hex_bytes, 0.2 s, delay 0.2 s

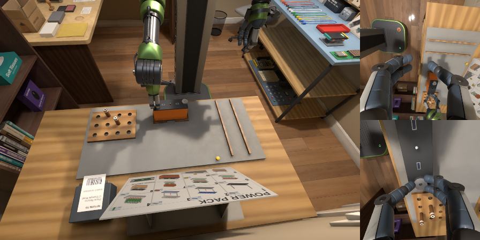R -90 563 458, 0 100 -1, 10 -1 -100, 17, tips 0 -18 144, 12 16 146, -12 16 146. L 280 382 621, -1 100 0, 11 0 -99, 30, tips 0 24 145, 12 -23 146, -12 -23 147. Base. Camera 688, 3 84 55, 100 -3 0

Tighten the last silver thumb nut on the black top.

80D8017FE80380FD11FE38008008008008008008007F37F9800800800800800800C39800800800800800800800800800800800800
